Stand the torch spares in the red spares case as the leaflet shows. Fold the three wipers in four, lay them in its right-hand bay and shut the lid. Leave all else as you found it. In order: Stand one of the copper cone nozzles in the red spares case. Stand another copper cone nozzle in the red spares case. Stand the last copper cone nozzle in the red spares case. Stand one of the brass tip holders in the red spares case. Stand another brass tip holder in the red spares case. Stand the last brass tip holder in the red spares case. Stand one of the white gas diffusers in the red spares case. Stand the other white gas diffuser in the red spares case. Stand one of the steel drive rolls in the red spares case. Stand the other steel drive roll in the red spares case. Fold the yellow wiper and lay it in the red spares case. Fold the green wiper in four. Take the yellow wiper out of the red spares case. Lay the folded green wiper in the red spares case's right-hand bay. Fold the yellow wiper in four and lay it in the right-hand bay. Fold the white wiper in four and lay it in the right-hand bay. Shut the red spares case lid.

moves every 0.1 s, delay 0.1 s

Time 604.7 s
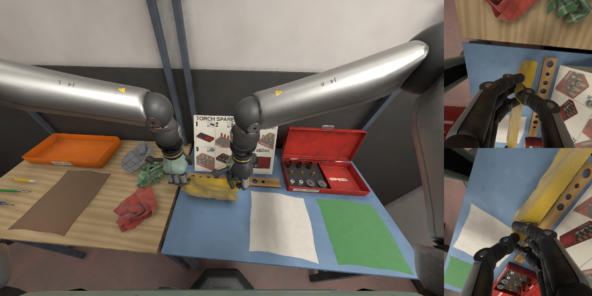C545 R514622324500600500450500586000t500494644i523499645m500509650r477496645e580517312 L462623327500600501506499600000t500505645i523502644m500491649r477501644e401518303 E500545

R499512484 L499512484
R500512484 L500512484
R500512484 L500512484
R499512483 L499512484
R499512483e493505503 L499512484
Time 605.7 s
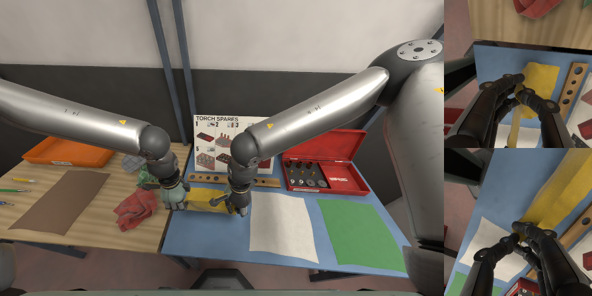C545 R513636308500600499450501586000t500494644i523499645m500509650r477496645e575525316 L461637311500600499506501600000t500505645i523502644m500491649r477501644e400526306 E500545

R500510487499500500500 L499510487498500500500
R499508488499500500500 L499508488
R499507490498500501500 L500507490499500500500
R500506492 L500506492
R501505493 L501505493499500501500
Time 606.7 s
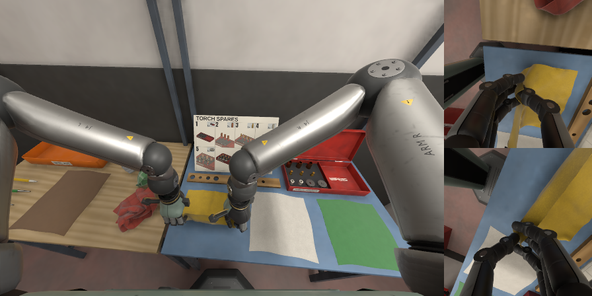C545 R512643300499600495450504586000t500494644i523499645m500509650r477496645e572531319 L461644303499600496506504600000t500505645i523502644m500491649r477501644e401531308 E500545

hold
R501499501 L501499501499500500500
R501499503499500500500 L501499503498500500500
R501498506498501500500 L501498506498500500500
R502498508497502500500 L501498508497500500500
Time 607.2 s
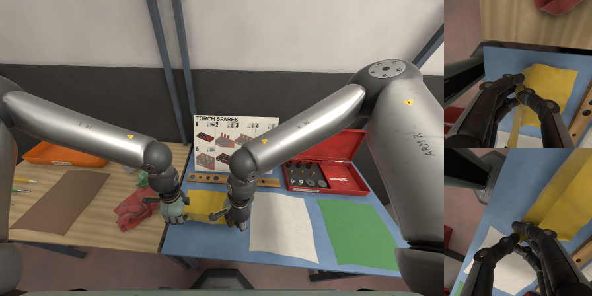C545 R513643301499600494450505586000t500494644i523499645m500509650r477496645e574531319 L461644304499600494506506600000t500505645i523502644m500491649r477501644e401531308 E500545

R502498511496502500500 L501498510496500500500
R502499512495502500500 L502499513495500500500
R502500515495503499500 L502499515495500500500
R502501517495503499500e500500500 L501500516494500500500
R502502517494504499500 L501502517494500500500
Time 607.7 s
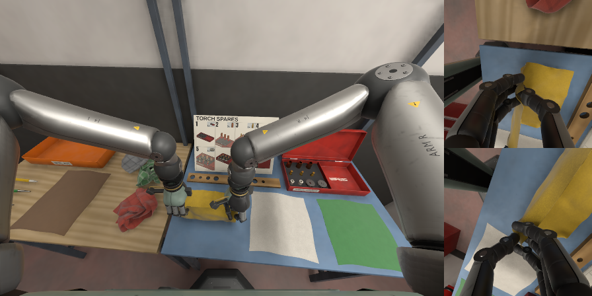C545 R513643308500599485454513588000t500494644i523499645m500509650r477496645e576531318 L461643311499599485506515599000t500505645i523502644m500491649r477501644e402532309 E500545

R501502517494505499500 L501503516494500501500e515503508
R502504516494506499500 L502505516494500501500e516503509
R502506516494506499500e500516504 L502506516494500500500
R502507516494505499500e501523505 L502506515494500500500
R502507516494505499500e498518504 L501506516494500501500
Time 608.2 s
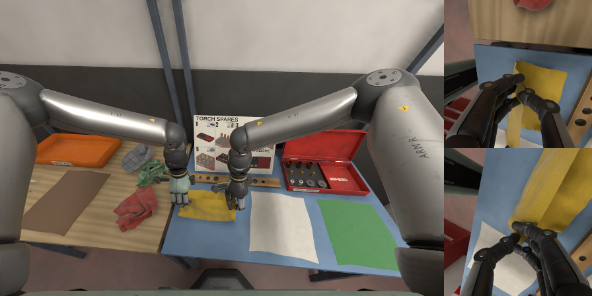C545 R514645317499596473463525590000t500494644i523499645m500509650r477496645e576538320 L462646321499596473506527596000t500505645i523502644m500491649r477501644e409534313 E500545

R502507515495505499500e493511503 L501507516495500501500
R502508514495505499500e490510503 L502508514495500500500e517516509
R501508514495503500500 L502509514495500500500e516520509
R501510514495501500500 L501509514495500500500e517516508
R502511514496501500500e486516504 L501510513496500501500e522514507
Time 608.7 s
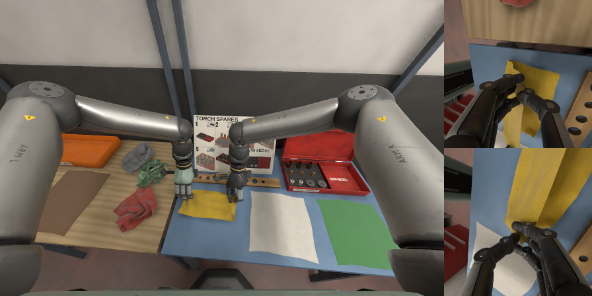C545 R514650326498593463471535589000t500494644i523499645m500509650r477496645e571544321 L462651329498593462506538593000t500505645i523502644m500491649r477501644e417541317 E500545

R502510514496500500500e486518503 L501510513496500501500
R502510513496500500500e484516503 L502510512496500500500
R501511512496500500500 L501510512496500500500
R501510511496500500500 L501510511496500501500
R501509509497500500500 L501509510497500501500
